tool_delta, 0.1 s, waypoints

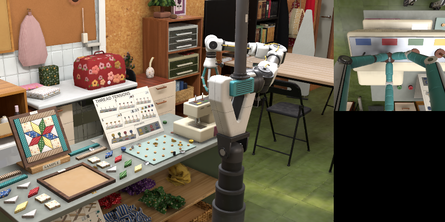R 262 680 2394, 0 100 0, -96 0 -28, 10, tips 0 -10 199, 10 6 199, -11 6 199. Base. Camera 1717, 0 32 95, 100 -1 0

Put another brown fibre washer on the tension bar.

R500501501499499500490t500508497i487492494m513493495 B500500500
